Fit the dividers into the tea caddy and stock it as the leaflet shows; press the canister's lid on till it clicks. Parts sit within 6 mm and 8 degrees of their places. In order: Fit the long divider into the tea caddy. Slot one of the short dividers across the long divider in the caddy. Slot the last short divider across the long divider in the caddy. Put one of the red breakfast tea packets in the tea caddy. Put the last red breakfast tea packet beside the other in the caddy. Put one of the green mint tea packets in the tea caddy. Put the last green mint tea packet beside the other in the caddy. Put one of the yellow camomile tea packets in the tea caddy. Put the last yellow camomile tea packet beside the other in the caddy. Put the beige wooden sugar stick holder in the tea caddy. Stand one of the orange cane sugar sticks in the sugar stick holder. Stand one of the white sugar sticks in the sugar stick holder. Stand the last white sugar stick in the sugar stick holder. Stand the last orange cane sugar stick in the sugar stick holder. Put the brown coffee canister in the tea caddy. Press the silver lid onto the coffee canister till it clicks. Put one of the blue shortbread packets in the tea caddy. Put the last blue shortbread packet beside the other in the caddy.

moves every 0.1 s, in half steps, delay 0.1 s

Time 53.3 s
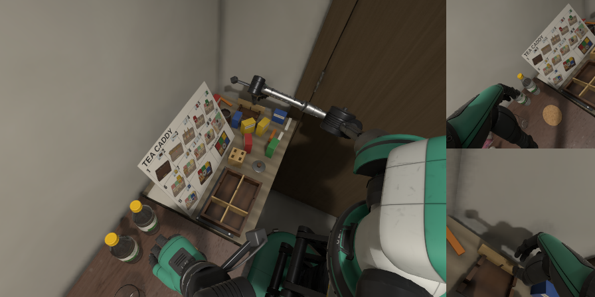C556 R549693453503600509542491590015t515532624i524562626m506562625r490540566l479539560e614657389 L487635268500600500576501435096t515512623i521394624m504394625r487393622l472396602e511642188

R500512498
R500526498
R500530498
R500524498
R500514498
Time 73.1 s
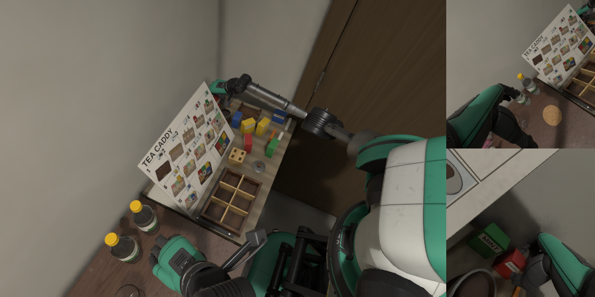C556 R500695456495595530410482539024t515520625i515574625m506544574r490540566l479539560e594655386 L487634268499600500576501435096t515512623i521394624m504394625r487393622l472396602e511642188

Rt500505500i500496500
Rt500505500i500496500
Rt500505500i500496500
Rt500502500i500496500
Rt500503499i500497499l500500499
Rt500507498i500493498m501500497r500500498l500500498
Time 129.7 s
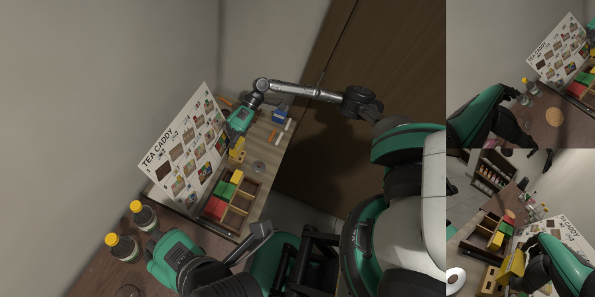C556 R521674374490599487443483419036t515511624i515580625m506545563r490541557l479541552e619636392 L487623268499600500576501435096t515512623i521394624m504394625r487393622l472396602e513631189

R473488416498480500500
R480496430500484502500
R491506455
R499514477
R502512490498500500500
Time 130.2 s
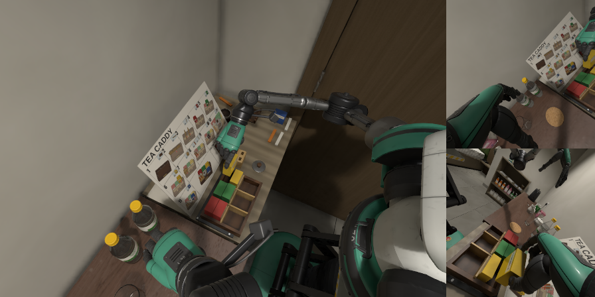C556 R515672354491599486458484411037t515511624i515580625m506545563r490543556l478542551e608640389 L487623268500600500576501435096t515512623i521394624m504394625r487393622l472396602e513631189

hold
hold
hold
hold
R497508503500498498500
R494518507
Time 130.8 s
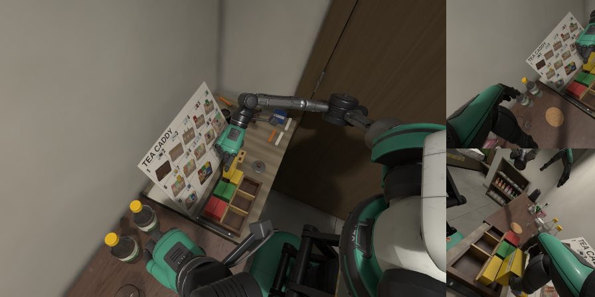C556 R515673353492599485458483411037t515511624i515580625m506545563r490543556l478542551e608641389 L487623268500600500576501435096t515512623i521394624m504394625r487393622l472396602e513631189

R497522503
R502524500
R502524498
R502526498
R500526500
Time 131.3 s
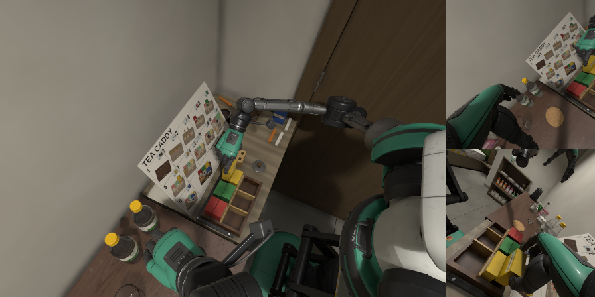C556 R514680353493599485458483411037t515511624i515580625m506545563r490543556l478542551e607643388 L487623268500600500576501435096t515512623i521394624m504394625r487393622l472396602e513631189

R500524500e500500500
R500522498
R498520498
R500524498
R502526502
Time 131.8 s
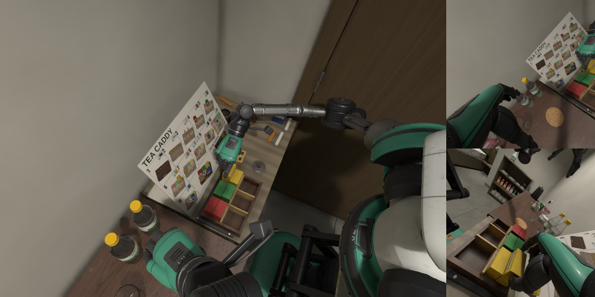C556 R514686353493599485458483411037t515511624i515580625m506545563r490543556l478542551e608644387 L487623268499600500576501435096t515512623i521394624m504394625r487393622l472396602e513631189

R502526502
R500524500
R500514500
hold
hold
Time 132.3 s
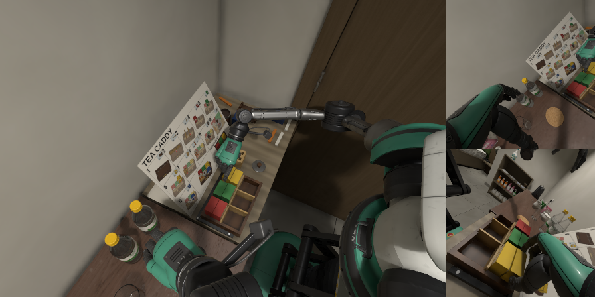C556 R514692353493599485458484411037t515511624i515580625m506545563r490543556l478542551e608646386 L487623268500600500576501435096t515512623i521394624m504394625r487393622l472396602e513631189

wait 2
Rt500505500i501496500
Rt500501500i500499500
Rt500499500i500501500
Rt500498500i500502500
Rt500498500i500502500
Rt500498500i500502500
Rt500499500
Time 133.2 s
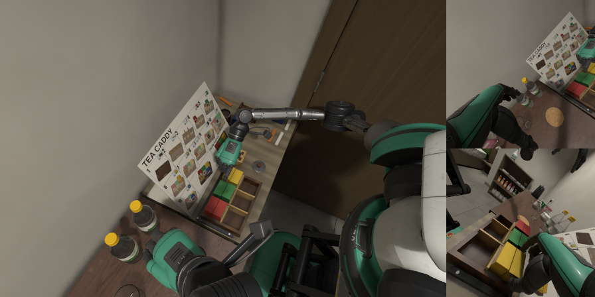C556 R514692353493599485458484411040t515509624i515583625m506545563r490543556l478542551e608646386 L487623268500600500576501435096t515512623i521394624m504394625r487393622l472396602e513631189

hold
R500490500
R500470500i500501500m500499503r500498502l500499502
R503456515502500498500t500496500i500506500m500499506r500499504l500499503
R510456539r500498507l501497504
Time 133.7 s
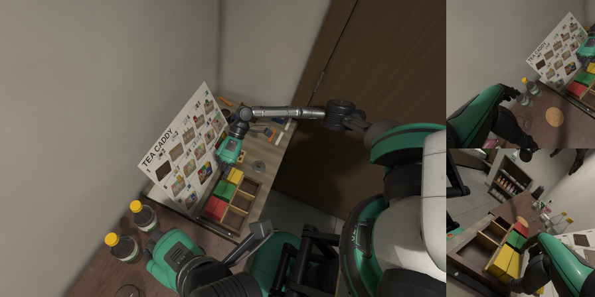C556 R514688354493599485458484410042t515508624i515584625m506544564r490542557l478541552e608645386 L487623268500600500576501435096t515512623i521394624m504394625r487393622l472396602e513631189

R523474564509498496500t500497500m500500506r500499506l501498505
R538498582518494494500m500500506r500500504l500500503
R541522585520494492500r500500502l500500503
R533536575516494493500m500500503r500500502
R521540554510496494500
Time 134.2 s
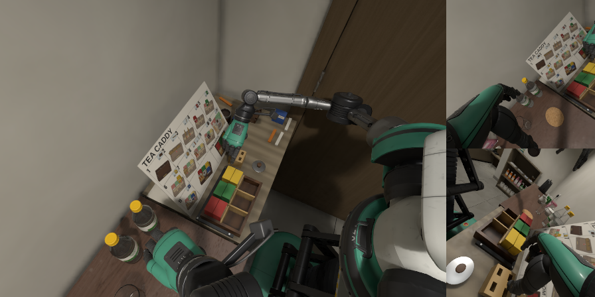C556 R522686373497600497461497408048t515504624i515589625m506544573r490541564l478539557e612640390 L487623268499600500576501435096t515512623i521394624m504394625r487393622l472396602e513631189

R510536529r500500502l500500502
R504524511r500499501
R502510502502500500500
Re499492504
hold
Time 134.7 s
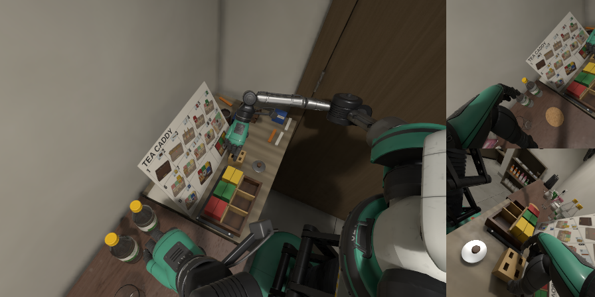C556 R525693379500600501462500407048t515504624i515589625m506544574r490540566l478539560e612641389 L487623268500600500576501435096t515512623i521394624m504394625r487393622l472396602e513631189

hold
R500500500
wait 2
R500512500
R498526500
R498530498
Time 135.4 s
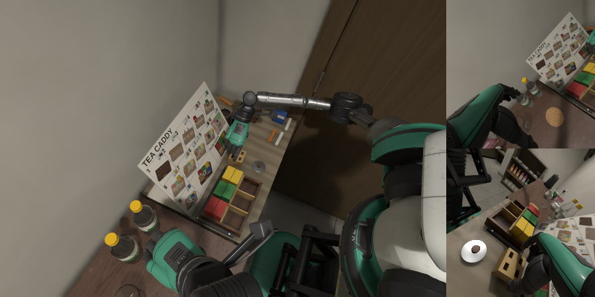C556 R524694379499600501462501407048t515504624i515589625m506544574r490540566l478539560e612640390 L487623268499600500576501435096t515512623i521394624m504394625r487393622l472396602e513631189

R500524498
R500512500
hold
R500500500
Rt500502500i500498500
Rt500504500i500495500
